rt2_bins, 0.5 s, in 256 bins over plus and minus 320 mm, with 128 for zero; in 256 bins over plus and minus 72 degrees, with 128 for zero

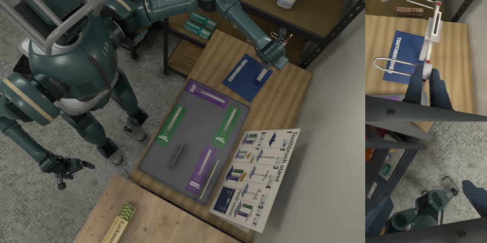R 165 -310 756, 26 19 -94, -45 -84 -30, 110. L 557 510 1165, 1 56 -83, 100 0 2, 12. Base. Camera 596 -206 2002, -16 31 -94, 78 62 7

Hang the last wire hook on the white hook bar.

0 128 128 128 128 128 128 0 129 128 123 128 127 128 255 128 128 128
